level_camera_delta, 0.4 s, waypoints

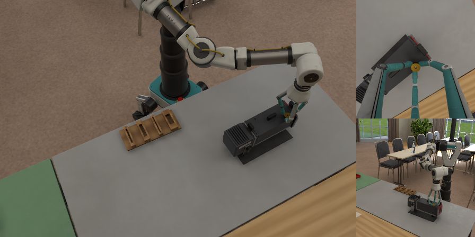R 411 1149 712, 0 100 1, 74 1 -67, 20, tips 0 -16 199, 14 8 199, -15 6 199. Base. Camera 1291, -2 85 52, 100 3 0

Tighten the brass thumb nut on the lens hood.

R500500499500612501485t500514495i483490493m519491493 B500500500
